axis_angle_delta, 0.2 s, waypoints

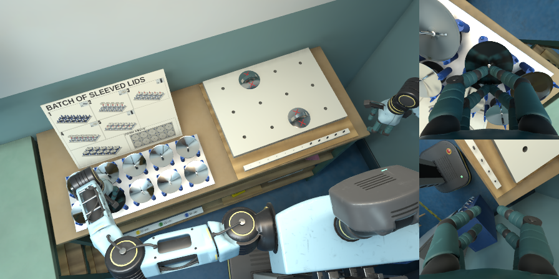R 397 -299 1006, 0 0 -100, 94 -35 0, 25, tips 18 -21 131, 19 21 131, -19 21 132, -19 -21 131. L 267 655 889, 0 -1 -100, -70 71 -1, 0, tips 19 7 130, 19 -8 130, -19 -4 130, -19 6 130. Base. Camera 0 321 2057, 35 -4 -93, -10 -99 0

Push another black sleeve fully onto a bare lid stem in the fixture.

right position: 0.0 0.0 0.0; rotation: 0.91 0.40 0.04 0.1; gripper: 2.6; thumb: 0.0 0.0 0.0; index: 0.0 0.0 0.0; middle: 0.0 0.0 0.0; ring: 0.0 0.0 0.0
left position: 0.1 0.0 -0.8; rotation: 0.94 -0.32 0.11 0.2; thumb: 0.0 -2.2 -1.4; index: 0.0 3.5 -2.7; middle: 0.0 3.3 -2.6; ring: 0.0 -3.3 -2.5
base: 0.0 0.0 0.0
